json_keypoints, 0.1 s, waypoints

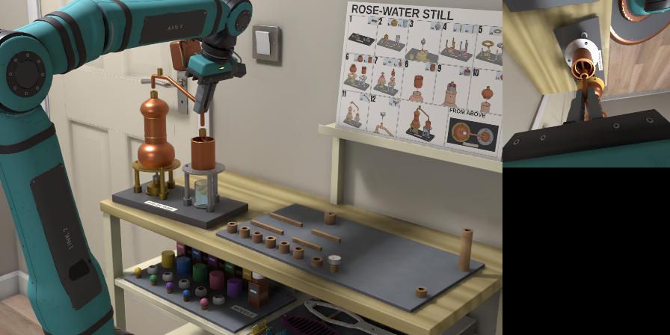R 424 183 253, -9 33 -94, -97 -26 0, 8. Camera -443 -1133 598, 58 76 -29, 80 -61 0
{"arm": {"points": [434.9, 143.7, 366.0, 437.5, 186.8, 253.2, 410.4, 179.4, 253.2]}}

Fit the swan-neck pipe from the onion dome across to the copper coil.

{"arm": {"points": [433.6, 144.0, 357.5, 432.3, 186.2, 244.7, 412.8, 180.9, 244.7]}}
